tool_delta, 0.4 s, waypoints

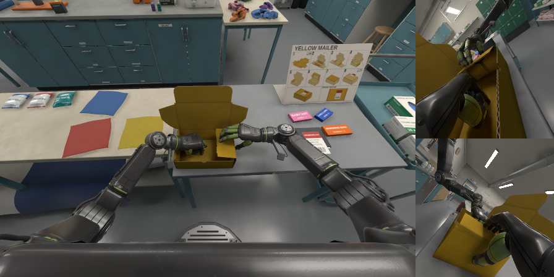R 89 554 372, -70 71 4, -71 -70 5, 73, tips 15 3 126, 21 91 126, 4 92 125, -12 90 122, -27 91 108. L -29 615 363, 32 94 11, -90 34 -29, 0, tips 21 -44 80, 18 -44 123, 6 -43 74, -10 -40 66, -22 -38 60. Base. Head 0 54. Camera 1430, 0 81 59, 100 0 0

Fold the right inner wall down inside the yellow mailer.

R500497501501500500498t500501500i500499500m500501500r500500500l499499500 L502507508498501500500t501499500i502510495m500500500r500500500l500500500 B500500500
